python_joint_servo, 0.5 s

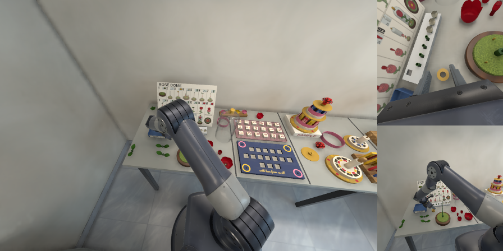R joints -45 68 62 -37 65 126, 523 288 56, 28 -49 -83, -87 -49 0, 48. Torso joints 538. Base. Head 6 50. Camera 18 163 779, 63 6 -77, 10 -100 0
arm.servo_j([-0.781, 1.179, 1.089, -0.641, 1.142, 2.199])
arm.gripper.move(0.048)
torso.move(0.538)
base.move(0.000, 0.000, 0.000)
head.move(0.099, 0.878)

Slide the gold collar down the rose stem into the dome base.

arm.servo_j([-0.785, 1.209, 1.084, -0.651, 1.121, 2.221])
